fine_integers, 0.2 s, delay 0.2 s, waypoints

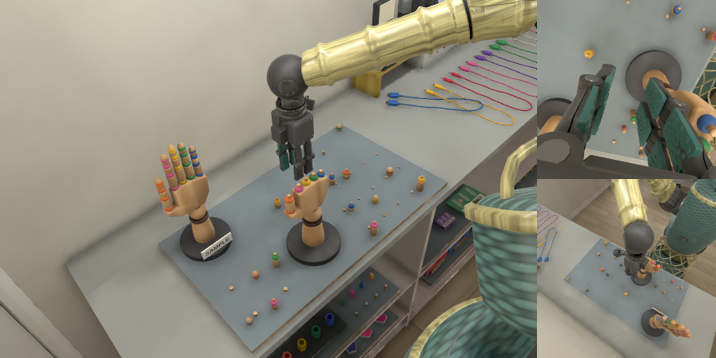R 659 -96 215, -1 0 -100, -99 -12 1, 36. Camera 26 308 892, 64 -33 -69, -54 -83 -11
65916,-9606,21520,23511,-20816,-107,3564

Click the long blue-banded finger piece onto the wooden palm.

68013,-14302,18011,23511,-20804,-39,3564
